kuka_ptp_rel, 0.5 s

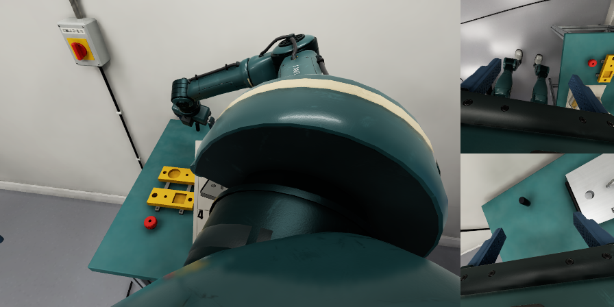R joints 65 82 -90 87 53 -62 -69, 416 -632 100, 17 -50 -85, -98 -5 -17, 110. L joints 80 8 -66 93 81 -113 82, 416 -20 287, 0 0 -100, 0 -100 0, 110. Torso joints 451. Base. Head -68 44. Camera 60 -76 582, 27 -66 -70, -93 -38 0

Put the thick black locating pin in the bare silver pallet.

R: PTP_REL {A1 6.64, A2 -3.83, A3 -8.95, A4 -2.92, A5 -6.19, A6 0.51, A7 -8.35}
